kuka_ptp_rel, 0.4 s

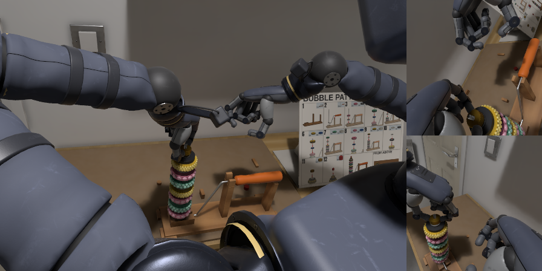R joints 79 49 -68 124 82 -62 54, 442 -41 286, -22 39 -89, 87 50 0, 18, tips 17 23 107, 17 70 108, 6 43 74, -10 41 65, -21 39 60. L joints 127 45 -124 129 76 -43 52, 444 92 249, 0 1 -100, -77 64 0, 11, tips 18 -29 107, 18 -64 108, 6 -45 63, -10 -41 57, -22 -42 52. Torso joints 705. Base. Camera -45 266 670, 74 -33 -58, -33 -94 11

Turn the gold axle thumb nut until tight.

R: PTP_REL {A1 -0.03, A2 0.10, A3 0.03, A4 0.07, A5 0.03, A6 0.04, A7 -0.03}
R: GRIP(18.5)
L: PTP_REL {A1 -13.35, A2 4.28, A3 13.32, A4 -9.35, A5 27.54, A6 -3.22, A7 -54.27}
L: GRIP(0.0)
L: SET_ring({ring_x 0.4, ring_y -1.7, ring_z -0.8})
